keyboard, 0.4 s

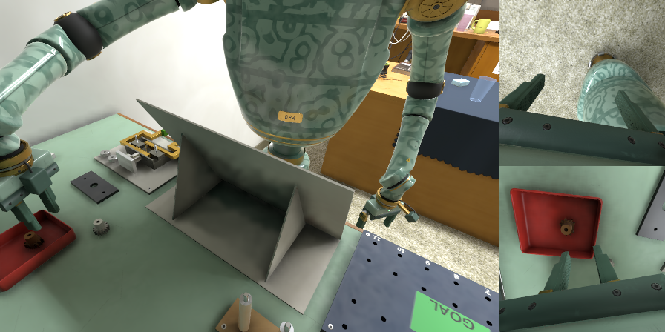R -380 400 337, -1 100 -1, 18 1 98, 36. L 455 691 576, 0 100 0, -95 0 -31, 110. Base. Camera 1277, 3 61 79, 100 -4 0

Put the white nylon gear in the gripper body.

R> d55 f11 w20 q14
